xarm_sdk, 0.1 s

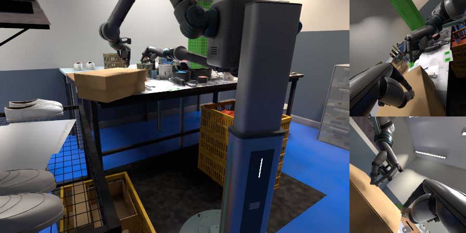R 514 367 982, 37 67 -64, 20 62 76, 0, tips 16 43 123, 17 53 120, 7 33 71, -8 28 64, -17 31 56. L 439 458 969, 23 -10 -97, -87 41 -25, 0, tips 17 -43 122, 17 -55 120, 6 -35 81, -8 -30 71, -17 -31 63. Camera -800 504 1083, 92 -23 -32, -24 -97 1
right.set_servo_cartesian([514.4, 366.6, 982.1, 130.3, 5.7, 155.6])
right.set_gripper_position(0)
right.move_thumb(16.3, 42.6, 123.0)
right.move_index(17.3, 52.6, 120.1)
right.move_middle(6.7, 33.4, 71.2)
right.move_ring(-7.5, 28.4, 64.1)
right.move_little(-16.7, 31.1, 56.4)
left.set_servo_cartesian([439.1, 458.3, 969.5, -165.4, 0.3, -115.2])
left.set_gripper_position(0)
left.move_thumb(17.1, -43.5, 121.8)
left.move_index(17.0, -55.4, 120.5)
left.move_middle(6.4, -34.9, 80.6)
left.move_ring(-8.4, -29.8, 71.0)
left.move_little(-17.3, -30.8, 63.0)

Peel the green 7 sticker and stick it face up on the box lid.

right.set_servo_cartesian([518.6, 378.0, 981.2, 129.9, 5.9, 155.8])
right.set_gripper_position(4)
right.move_thumb(18.3, 55.9, 117.8)
right.move_index(19.3, 42.7, 115.9)
right.move_middle(7.4, 33.2, 70.1)
right.move_ring(-7.8, 28.4, 63.1)
right.move_little(-16.6, 31.3, 57.5)
left.set_servo_cartesian([439.2, 457.7, 970.0, -165.4, 0.3, -115.2])
left.move_thumb(15.8, -47.7, 120.4)
left.move_index(17.9, -52.6, 119.7)
left.move_middle(6.2, -34.0, 78.8)
left.move_ring(-8.8, -29.3, 70.3)
left.move_little(-16.7, -31.1, 64.2)
